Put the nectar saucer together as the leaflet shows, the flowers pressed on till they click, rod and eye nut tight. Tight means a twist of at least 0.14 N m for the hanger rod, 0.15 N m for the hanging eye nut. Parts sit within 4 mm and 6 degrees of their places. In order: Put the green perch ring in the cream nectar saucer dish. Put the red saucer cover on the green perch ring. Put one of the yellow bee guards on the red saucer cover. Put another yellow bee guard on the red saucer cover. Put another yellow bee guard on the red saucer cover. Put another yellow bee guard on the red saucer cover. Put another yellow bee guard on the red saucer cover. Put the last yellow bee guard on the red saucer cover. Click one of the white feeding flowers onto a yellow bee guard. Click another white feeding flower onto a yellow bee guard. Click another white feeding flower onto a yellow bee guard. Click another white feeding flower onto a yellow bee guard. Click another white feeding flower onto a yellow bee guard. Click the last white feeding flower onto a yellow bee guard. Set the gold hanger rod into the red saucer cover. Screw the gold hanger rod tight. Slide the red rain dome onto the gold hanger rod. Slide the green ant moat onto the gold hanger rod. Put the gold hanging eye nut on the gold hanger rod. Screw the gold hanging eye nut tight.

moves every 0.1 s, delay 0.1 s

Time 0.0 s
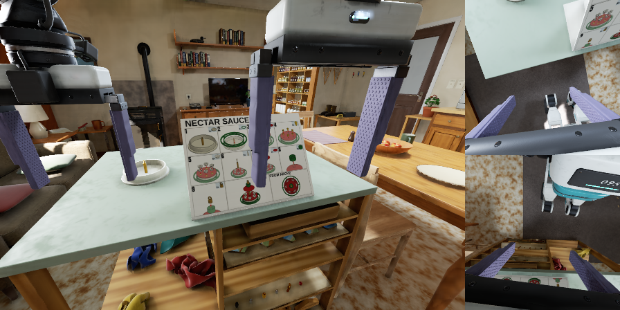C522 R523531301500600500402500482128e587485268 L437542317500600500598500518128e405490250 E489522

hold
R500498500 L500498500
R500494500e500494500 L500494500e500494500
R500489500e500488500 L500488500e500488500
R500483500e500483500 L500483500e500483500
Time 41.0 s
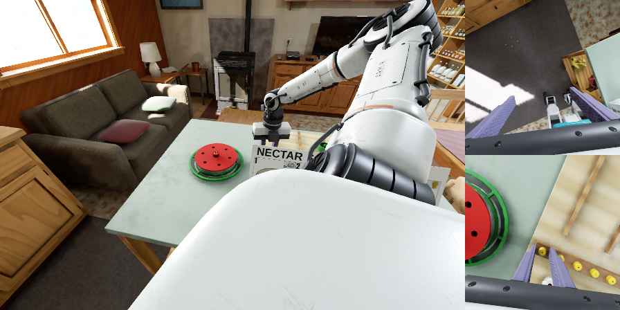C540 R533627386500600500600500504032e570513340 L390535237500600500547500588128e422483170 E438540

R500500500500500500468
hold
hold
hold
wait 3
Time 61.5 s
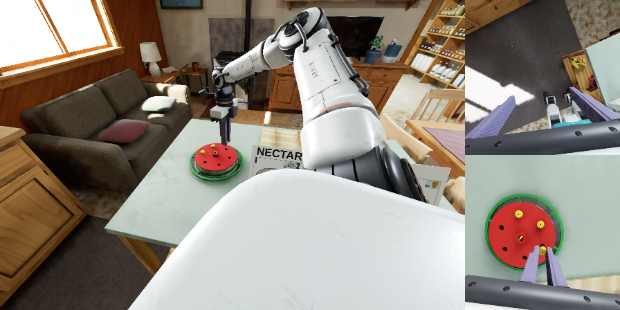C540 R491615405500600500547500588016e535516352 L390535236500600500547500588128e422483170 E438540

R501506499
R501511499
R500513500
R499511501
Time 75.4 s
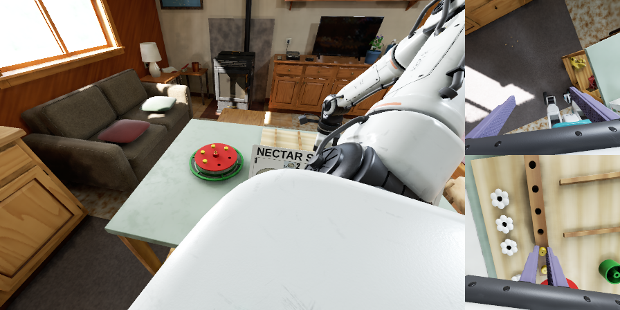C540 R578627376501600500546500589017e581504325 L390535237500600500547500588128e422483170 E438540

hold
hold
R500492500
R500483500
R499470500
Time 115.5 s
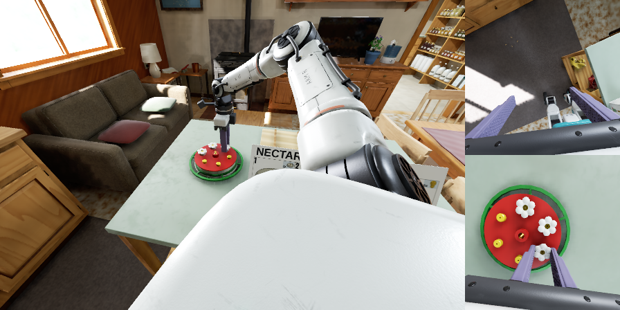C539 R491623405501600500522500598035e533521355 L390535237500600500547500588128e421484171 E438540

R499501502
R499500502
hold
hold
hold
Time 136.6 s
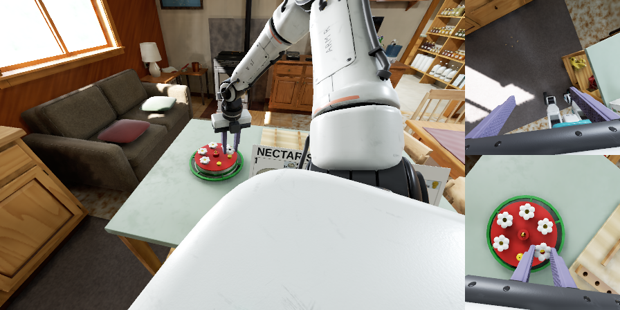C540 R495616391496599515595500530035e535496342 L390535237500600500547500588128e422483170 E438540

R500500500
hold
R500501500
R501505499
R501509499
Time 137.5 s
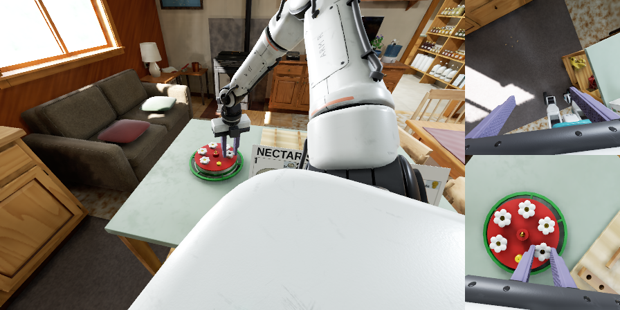C540 R496621390496599514595499530035e533499345 L390535237500600500547500588128e422483170 E438540

R500510500
R500512500
hold
hold
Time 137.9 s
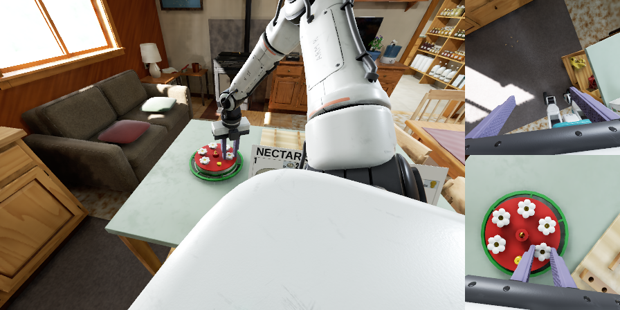C539 R495622391496599515595500530035e532500346 L390535237500600500547500588128e421484171 E438540

R501507501
R501502501
R501501501
hold
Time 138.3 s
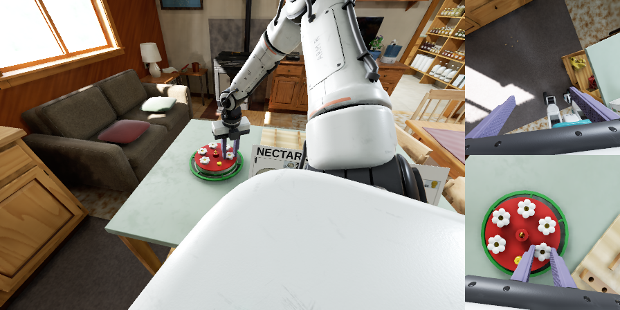C540 R495622391496599515595500530035e533499345 L390535236500600500547500588128e422483170 E438540

hold
R500501501500501500510
R500501501500501500508
hold
hold
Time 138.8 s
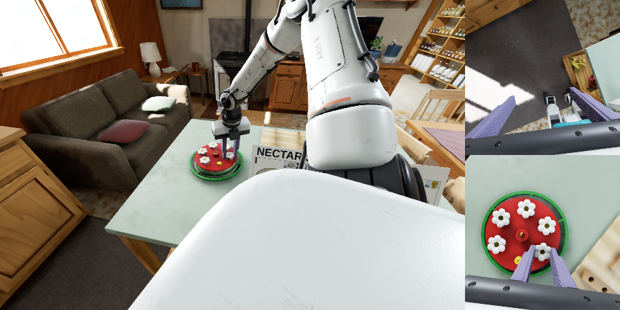C540 R496622391496599515595500530043e533500345 L390535237500600500547500588128e422483170 E438540

R500500500
hold
R500494500
R500486500
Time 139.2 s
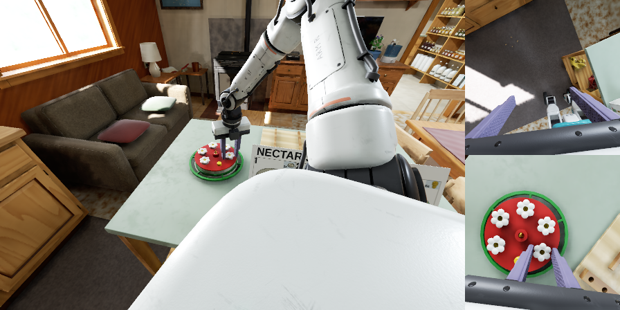C540 R496621391496599515596500530043e533499344 L390535237500600500547500588128e422483170 E438540

R504482499500499500509
R512482497
R526487495499499499500
R542495492498498499500
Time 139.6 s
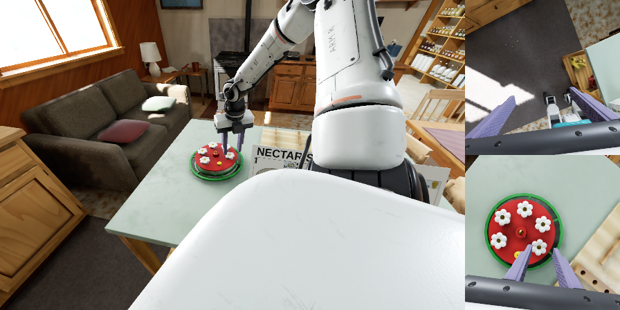C540 R501614390496599515595499531052e540494340 L390535237500600500547500588128e422483170 E438540

R551500490498497499500
R554501489498497499500
R555500489499497499500
R555500488499498499500
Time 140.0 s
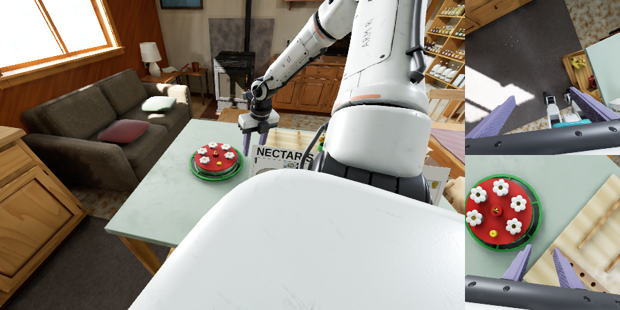C540 R525614385495599512594500535052e556492334 L390535236500600500547500588128e422483170 E438540

R556500489498498498500
R556500490498497498500
R556500489498497498500
R555500489498498498500
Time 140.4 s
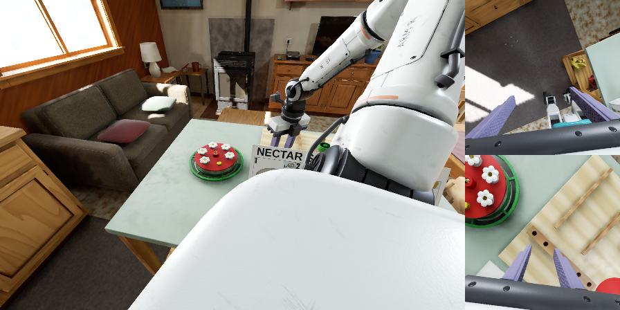C540 R549614380496599509592500539052e570492325 L390535236500600500547500588128e422483170 E438540

R555500490498498498500
R555500489498497499500
R555500489499497499500
R556500489499497498500
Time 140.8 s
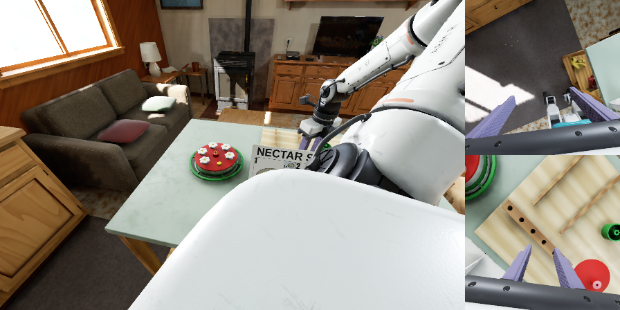C540 R573614375497600507590500543052e581495316 L390535237500600500547500588128e422483170 E438540

R556500489498497498500
R555500489498497499500
R555500489498497499500
R555500489
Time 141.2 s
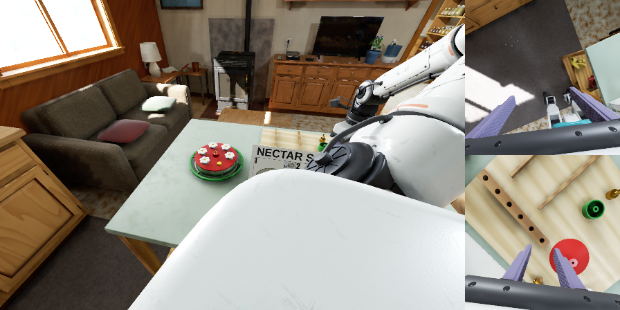C540 R598614370498600504588500547052e590500308 L390535237500600500547500588128e422483170 E438540

R555500489499498498500
R555500489498497498500
R555500490498497499500
R555500490499497499500
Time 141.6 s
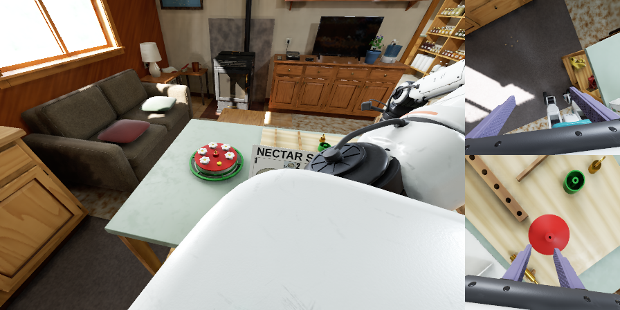C540 R622614365498600502586500550052e596509304 L390535236500600500547500588128e422483170 E438540

R554502489499497498500
R552506489498498498500
R541511492499498498500
R524515497
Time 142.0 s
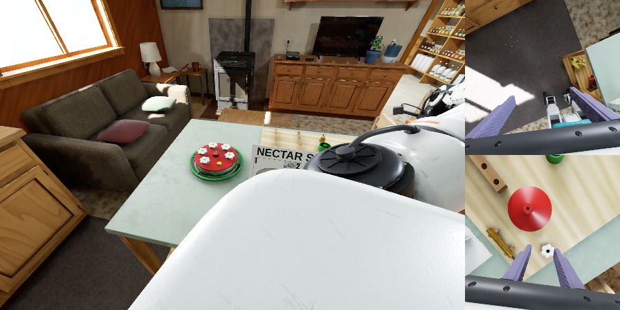C540 R643617360499600501584500554052e601521305 L390535236500600500547500588128e422483170 E438540

R510513499
R503506500
hold
hold
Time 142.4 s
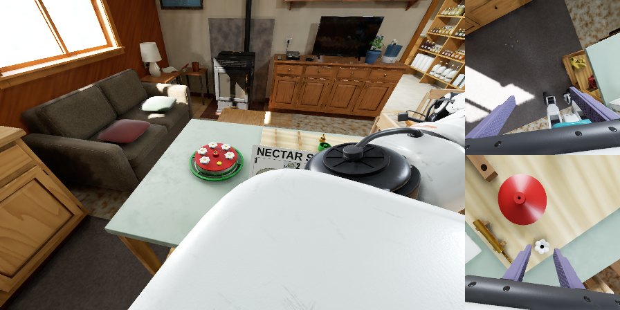C540 R646620360500600501584499554052e601524306 L390535237500600500547500588128e422483170 E438540

hold
R500505500
R500511500499500501500
R499517500
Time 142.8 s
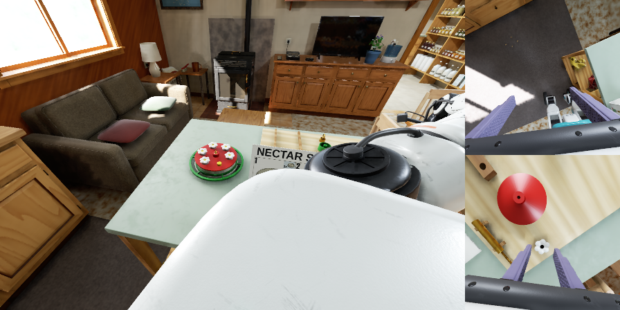C540 R646622360500600500584500554052e602526307 L390535237500600500547500588128e422483170 E438540

R499520500
R500518499
R500513500
R500506500
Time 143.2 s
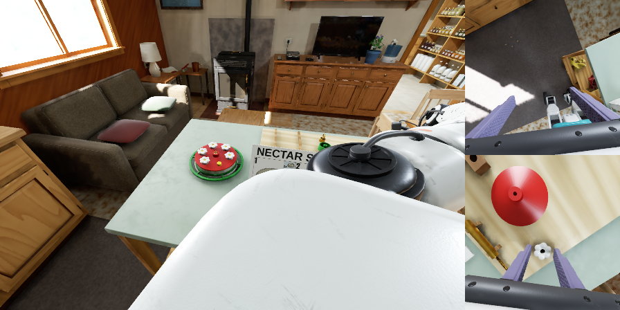C540 R646630360500600500584501554052e602531308 L390535237500600500547500588128e422483170 E438540

hold
hold
R500500500500500500460
R500500500500500500460
R500500500500500500460
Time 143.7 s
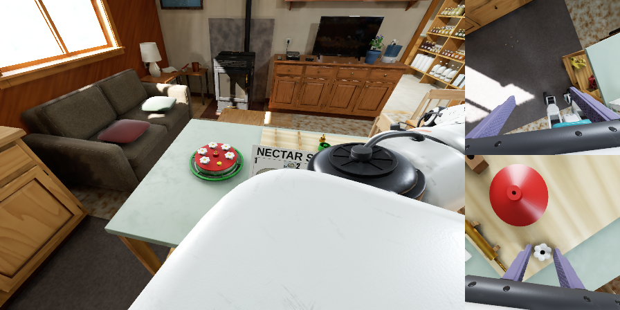C540 R646630360500600500584500554046e602531308 L390535237500600500547500588128e422483170 E438540

R500500500500500500460
R500500500500500500490
R500500500500500500490
R500500500500500500490
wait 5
R500492500
R500481500
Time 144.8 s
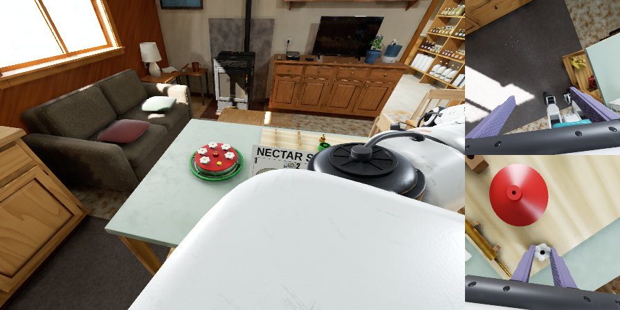C540 R646630360500600500584500554035e602530308 L390535237500600500547500588128e422483170 E438540

R497466500
R491458501500501500500
R474467503
R457483505500502501500
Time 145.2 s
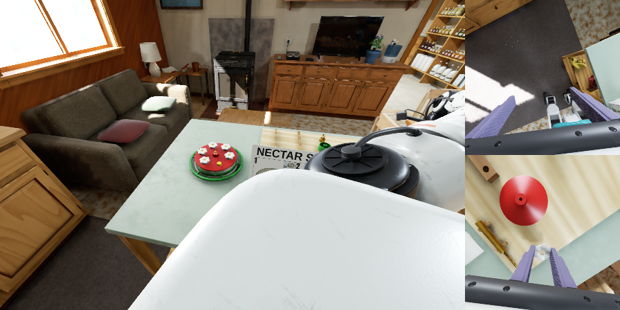C540 R643615360501600500585499553035e600517305 L390535237500600500547500588128e422483170 E438540

R448494506500503501500e490471494
R445499506500503501500
R445500507500502501500
R445500507500502501500
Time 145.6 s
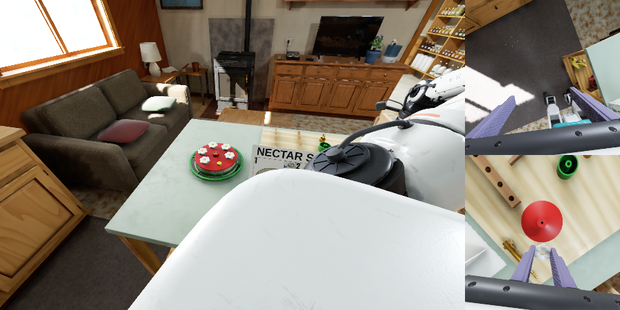C540 R620612363501600500587500550035e594504304 L390535237500600500547500588128e422483170 E438540

R445501507500503501500
R445501506500503501500
R445500506500503501500
R445500507
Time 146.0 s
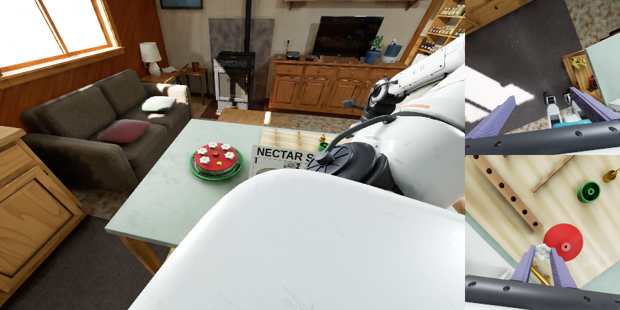C540 R596613366500600500589500546035e586496310 L390535237500600500547500588128e422483170 E438540

R445500507500502501500
R445500507500503501500
R445500506500503501500
R445500506500503500500e480495517
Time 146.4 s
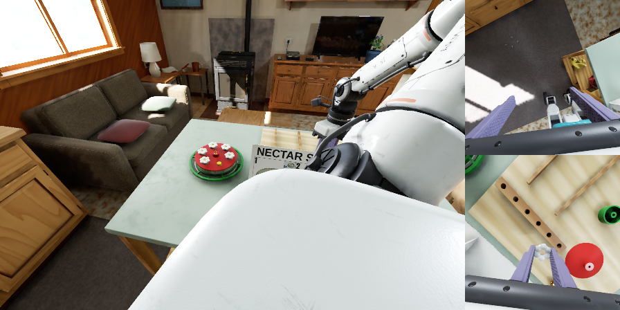C540 R572612369500600500590500543035e576491317 L390535237500600500547500588128e422483170 E438540

R445500507e479497518
R445500507500502501500
R445500506500503501500
R445500507500503501500
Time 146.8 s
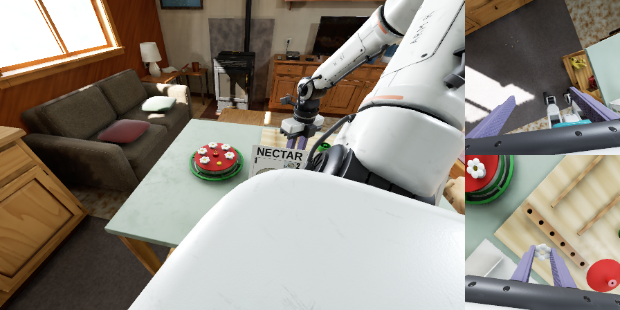C540 R547613372501600499592500539035e565490326 L390535237500600500547500588128e422483170 E438540

R445500507500503501500
R445500507500503501500
R445500507501502501500
R445500506501502501500
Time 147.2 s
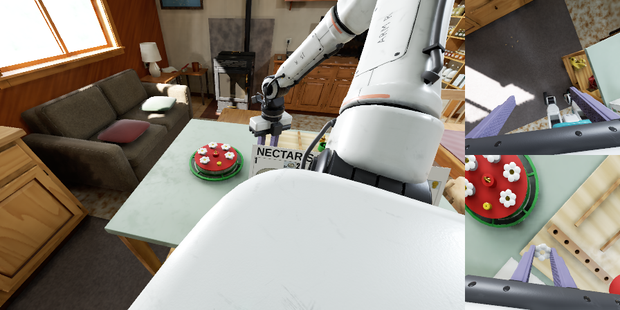C540 R523613375501600499594500535035e552491335 L390535237500600500547500588128e422483170 E438540

R445500507500503501500
R445500507500503501500
R446500507
R450501506501502501500
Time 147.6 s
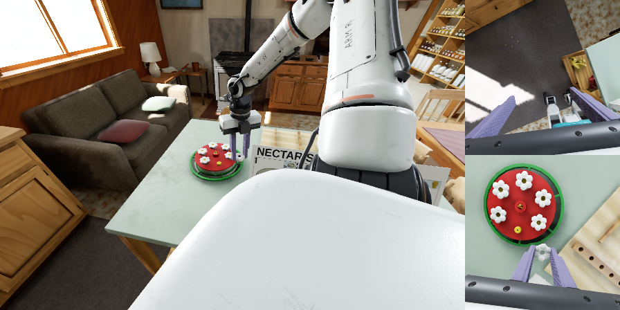C540 R499613378501600499595499531035e538495341 L390535236500600500547500588128e422483170 E438540

R464507504
R480511503
R492507502
R498502501500500501500
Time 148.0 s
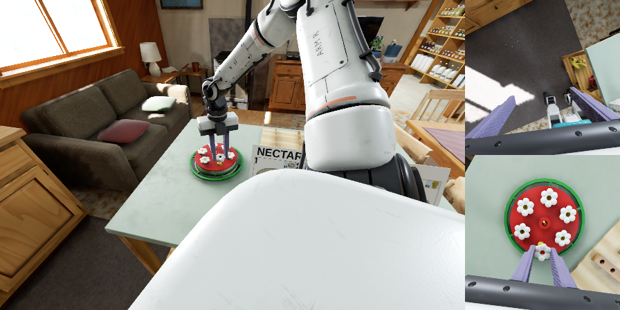C540 R486616379500600500595500530035e529499344 L390535236500600500547500588128e422483170 E438540

hold
hold
R500505500
R499509500
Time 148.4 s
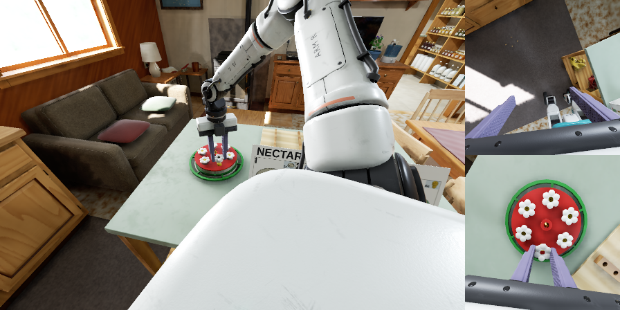C540 R485616380500600500595500530035e529499345 L390535237500600500547500588128e422483170 E438540

R499511501
R499510501
R500510500
R500510500
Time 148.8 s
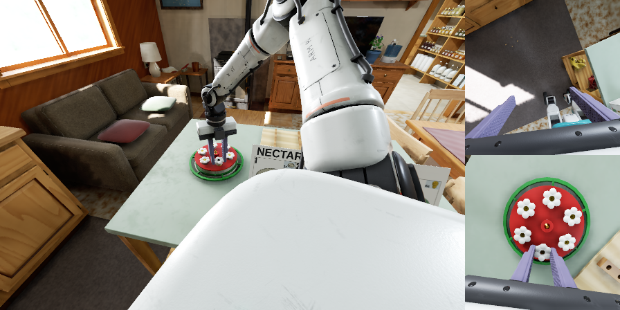C540 R485621380500600500595500530035e527502346 L390535237500600500547500588128e422483170 E438540

R500511500
R500512500
R501512500
hold
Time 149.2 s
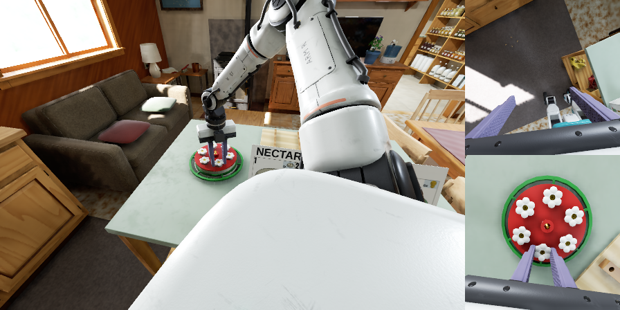C539 R484623380500600500595500530035e526503347 L390535237500600500547500588128e421484171 E438540

R501506500
R501501500
R501500500
hold
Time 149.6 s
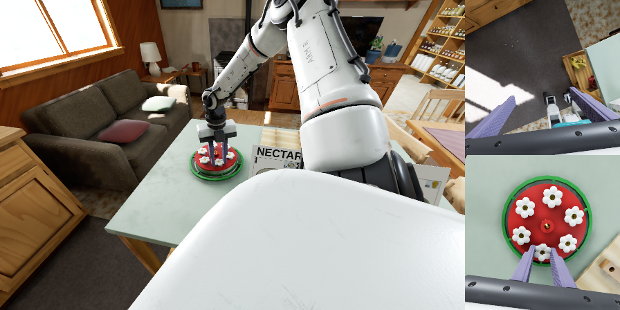C540 R485622380500600500595500530035e527502346 L390535236500600500547500588128e422483170 E438540

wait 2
R501500500499500500510
R501500500499500500508
hold
R500500500500501500500
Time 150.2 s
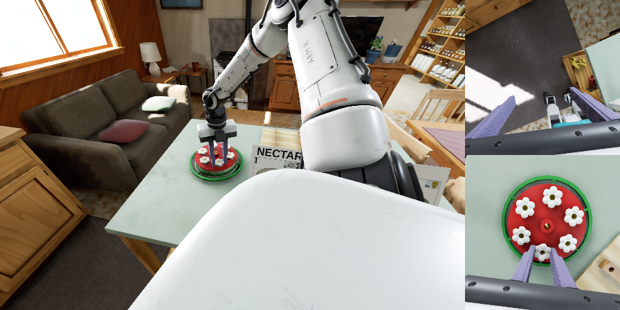C540 R485622380500600500595500530045e528502347 L390535237500600500547500588128e422483170 E438540

R500498500
R500491500
R501484500
R505481501501498500500
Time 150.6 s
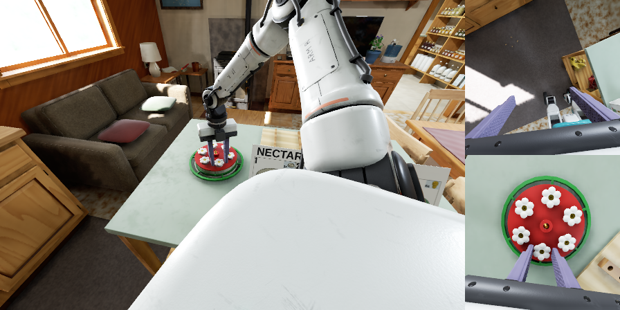C540 R485620380500600500596500529043e529500345 L390535237500600500547500588128e422483170 E438540

R513483502501497501491
R529490504503495502500e526489491
R542497506505492503500
R549500507506490503500
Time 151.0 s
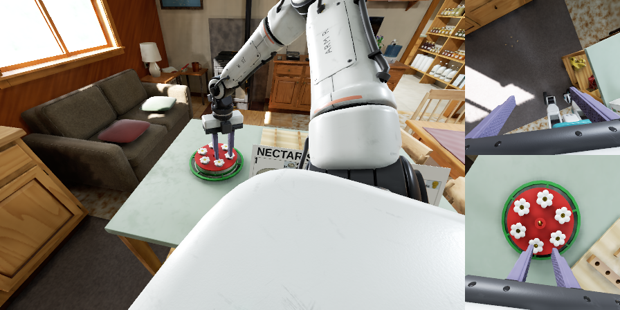C540 R495614381497600504593501536034e541495341 L390535236500600500547500588128e422483170 E438540

R552500507506489503500
R553500507506489503500
R553500506506489503500
R553500505506489503500
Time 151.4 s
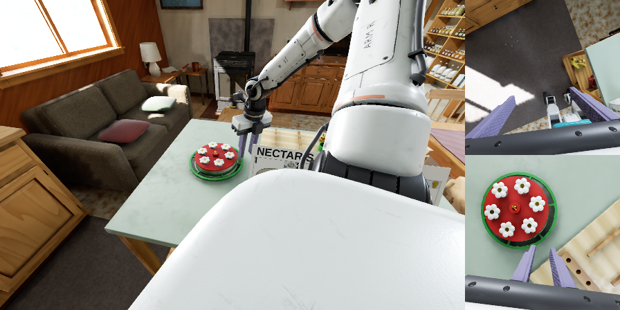C540 R517614384490599512586503551034e561494333 L390535236500600500547500588128e422483170 E438540

R554499504506490504500
R554499501505490504500
R553500498506489504500
R552500494506488504500
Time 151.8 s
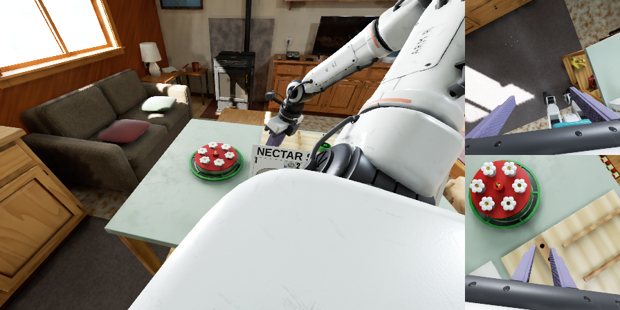C540 R540613385480596518576503564034e581499320 L390535236500600500547500588128e422483170 E438540

R552499490505488504500
R551499486505489505500
R549500483505489505500
R544500480504489505500
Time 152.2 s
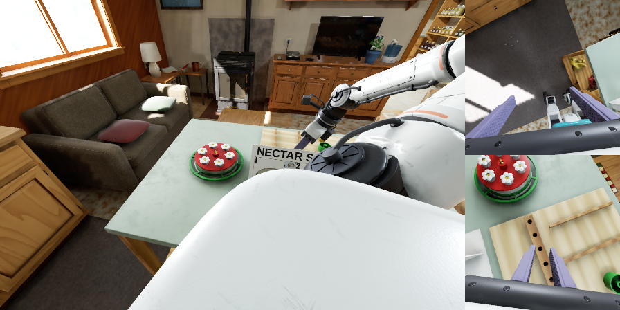C540 R563613380469592522564503577034e598511301 L390535236500600500547500588128e422483170 E438540

R539500479503489505500e512511474
R538500476503490505500e495485494
R540500473503490505500e489476504
R541498472504489505500e494488503
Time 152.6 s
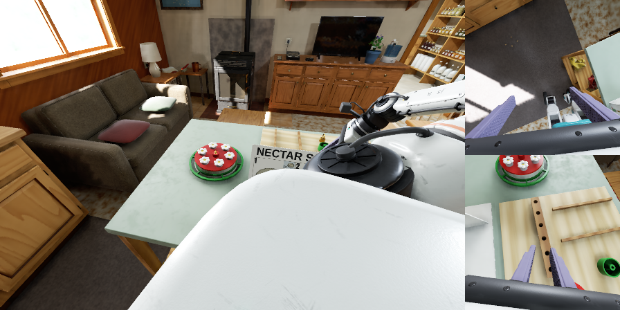C540 R581613369458588521551503586034e599509295 L390535237500600500547500588128e422483170 E438540

R541498470504488506500e501501499
R541498467504489506500e506511497
R541499467504489506500e509519495
R539499468503489506500e511526495
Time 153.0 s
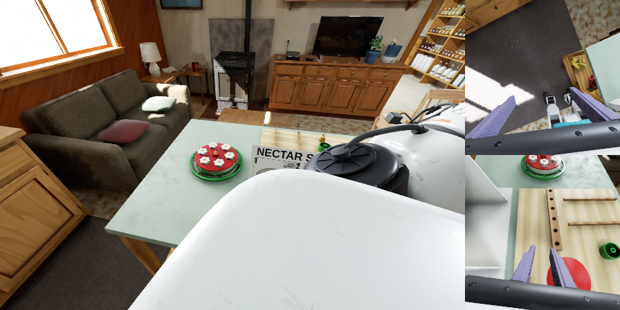C540 R599612355446582519536502593034e601513293 L390535236500600500547500588128e422484170 E438540

R537500470502489506500
R530504475502492504500
R518509484501496502500
R509509492
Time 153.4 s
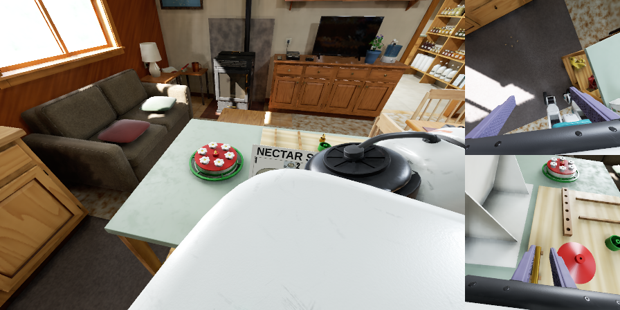C540 R613613343438577515523500597034e605525291 L390535237500600500547500588128e421483170 E438540

R503505498499499500500
hold
hold
hold
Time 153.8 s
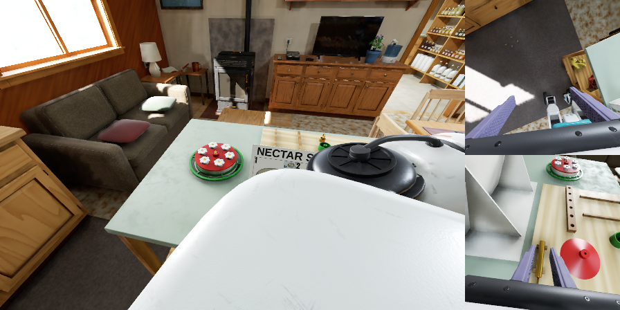C540 R615615342437577514522501598034e606527292 L390535236500600500547500588128e422483170 E438540

R500509500
R499518500
R499523500
R500524500501501499500
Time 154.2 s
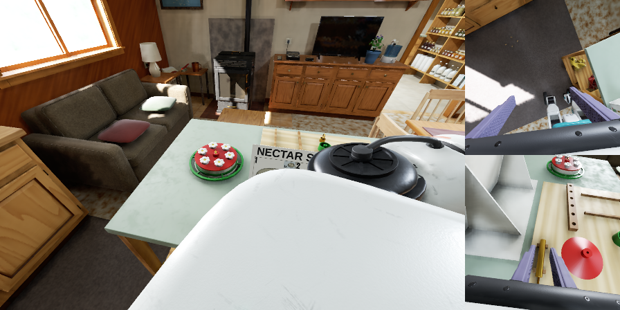C540 R615620342437577514522501598034e606531292 L390535236500600500547500588128e422483170 E438540

R500522499
R500518499500500500500
R501510500
hold
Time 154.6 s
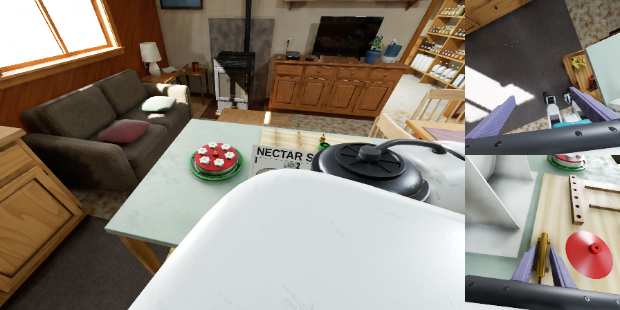C540 R615629342437577514522500597034e607537293 L390535237500600500547500588128e422483170 E438540

R500500500
R500500500500500499466
hold
hold
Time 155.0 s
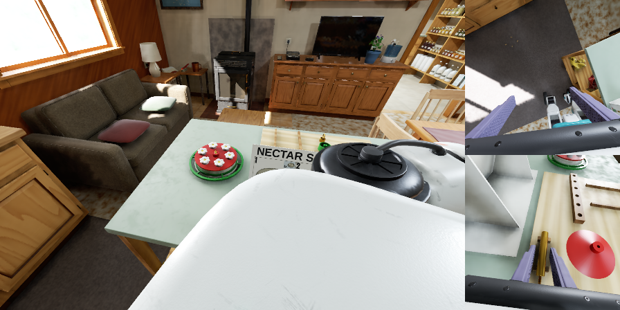C540 R615629342438577514522500597034e607537292 L390535237500600500547500588128e422483170 E438540

hold
hold
hold
hold
